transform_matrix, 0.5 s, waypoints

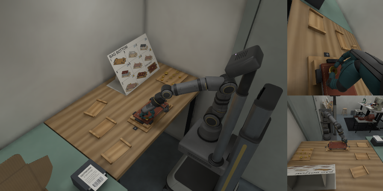R 359 273 51, 0 -1 -100, 73 68 -1, 8, tips 14 24 90, 15 53 91, 6 37 54. Base. Camera -179 1008 1006, 46 -60 -65, -79 -62 1
matrix: -0.681 0.732 0.001 0.359 0.732 0.681 -0.011 0.273 -0.008 -0.007 -1.000 0.051; gripper: 0.008; thumb: 0.014 0.024 0.090; index: 0.015 0.053 0.091; middle: 0.006 0.037 0.054
base: 0.000 0.000 0.000

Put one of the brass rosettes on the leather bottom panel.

matrix: -0.681 0.732 0.002 0.360 0.732 0.681 0.000 0.273 -0.001 0.002 -1.000 0.048; gripper: 0.000; thumb: 0.015 0.028 0.089; index: 0.015 0.050 0.091
